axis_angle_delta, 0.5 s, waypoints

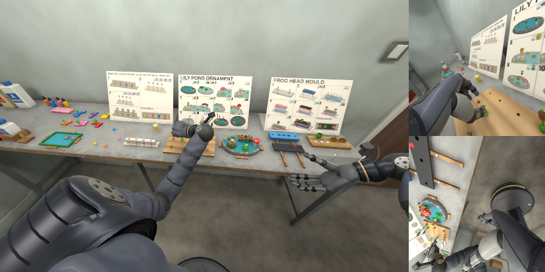R 557 -61 129, -21 98 -4, -9 -6 -99, 96, tips 15 -12 123, 21 106 124, 4 106 125, -13 107 122, -28 104 102. L 503 460 72, 27 43 -86, 17 -90 -39, 17, tips 15 -24 125, 15 -69 125, 6 -43 74, -10 -41 66, -21 -39 60. Base. Head 35 42. Camera 119 48 547, 61 43 -67, 57 -82 0

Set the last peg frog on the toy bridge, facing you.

right position: 0.0 0.0 0.0; thumb: 0.0 0.0 0.0
left position: 0.0 0.2 -3.1; rotation: 0.97 0.15 -0.20 0.2; gripper: 1.7; thumb: 0.0 0.0 0.0; index: 0.0 0.0 0.0; middle: 0.0 0.0 0.0; ring: 0.0 0.0 0.0; little: 0.0 0.0 0.0
base: 0.0 0.0 0.0
